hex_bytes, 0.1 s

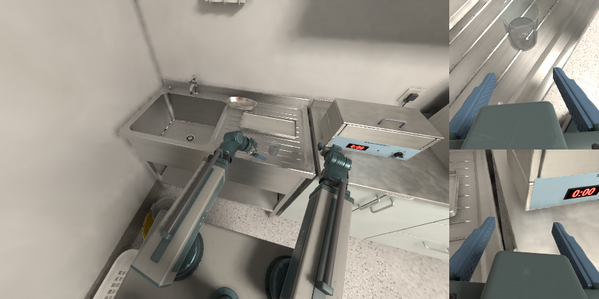R 524 576 481, 47 50 73, 84 0 -55, 80. L 188 629 497, 63 72 27, 39 1 -92, 80. Camera 678, 0 77 63, 100 0 0

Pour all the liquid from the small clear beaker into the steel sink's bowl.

80080080080080080000084D8258718517F87A8000
